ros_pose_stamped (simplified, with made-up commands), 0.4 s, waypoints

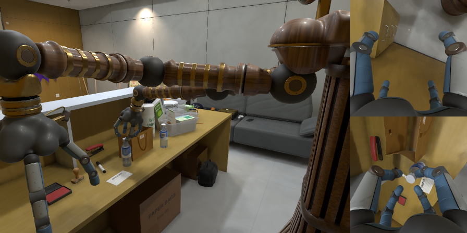R 893 167 196, 39 8 -92, -78 56 -29, 52, tips 0 -36 178, 36 0 177, 0 36 177, -36 0 177. L 483 803 360, 2 1 -100, -38 -93 -1, 195, tips 0 110 179, 110 0 179, 0 -110 179, -110 0 179. Camera 47 962 643, 51 -81 -28, -84 -54 0
right_pose: {position: {x: 0.8927, y: 0.1670, z: 0.1959}, orientation: {x: -0.465, y: 0.861, z: -0.061, w: 0.196}}
right_gripper: {position: 0.0522}
right_thumb: {thumb_x: 0.0000, thumb_y: -0.0361, thumb_z: 0.1776}
right_index: {index_x: 0.0357, index_y: 0.0000, index_z: 0.1771}
right_middle: {middle_x: 0.0000, middle_y: 0.0357, middle_z: 0.1771}
right_ring: {ring_x: -0.0357, ring_y: 0.0000, ring_z: 0.1771}
left_pose: {position: {x: 0.4826, y: 0.8033, z: 0.3603}, orientation: {x: -0.981, y: 0.193, z: -0.008, w: 0.006}}
left_gripper: {position: 0.1954}
left_thumb: {thumb_x: 0.0000, thumb_y: 0.1097, thumb_z: 0.1788}
left_index: {index_x: 0.1097, index_y: 0.0000, index_z: 0.1789}
left_middle: {middle_x: 0.0000, middle_y: -0.1098, middle_z: 0.1788}
left_ring: {ring_x: -0.1098, ring_y: 0.0000, ring_z: 0.1788}

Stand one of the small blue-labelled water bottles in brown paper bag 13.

right_pose: {position: {x: 0.8956, y: 0.1681, z: 0.1691}, orientation: {x: -0.465, y: 0.860, z: -0.060, w: 0.199}}
right_gripper: {position: 0.0481}
right_thumb: {thumb_x: 0.0000, thumb_y: -0.0332, thumb_z: 0.1775}
right_index: {index_x: 0.0331, index_y: 0.0000, index_z: 0.1769}
right_middle: {middle_x: 0.0000, middle_y: 0.0331, middle_z: 0.1769}
right_ring: {ring_x: -0.0331, ring_y: 0.0000, ring_z: 0.1769}
left_pose: {position: {x: 0.4820, y: 0.8044, z: 0.3603}, orientation: {x: -0.981, y: 0.193, z: -0.008, w: 0.007}}
